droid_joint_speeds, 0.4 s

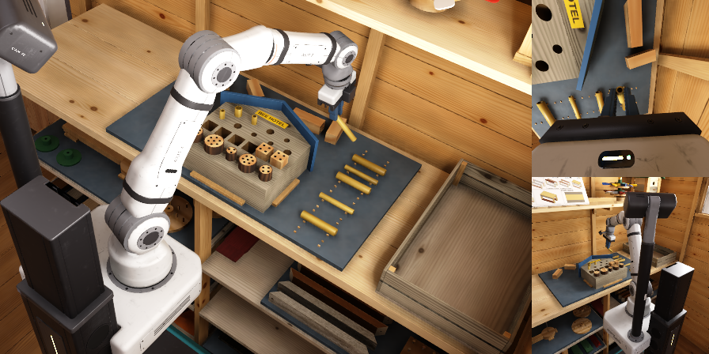R joints 17 22 89 3 57 -109, 628 -166 1057, 22 -3 -98, 98 2 22, 13. Torso joints 441. Base. Camera -523 -658 2049, 60 36 -71, 58 -81 9

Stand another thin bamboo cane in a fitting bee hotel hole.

[0.22, -0.13, -0.04, 0.74, 0.57, -0.49, 1.00, 0.000, 0.000, 0.000, 0.000]
